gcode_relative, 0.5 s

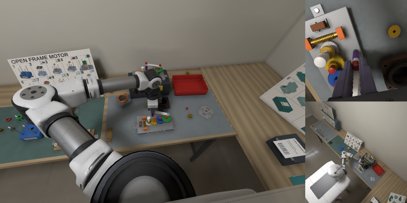R 634 -69 86, 0 0 -100, 99 -10 0, 12. Base. Head -9 52. Camera 244 -11 664, 61 -9 -79, -15 -99 0

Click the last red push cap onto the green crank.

G91 G1 X2.4 Y-19.6 Z36.0 A0.0 B0.0 C-5.0 S26.5
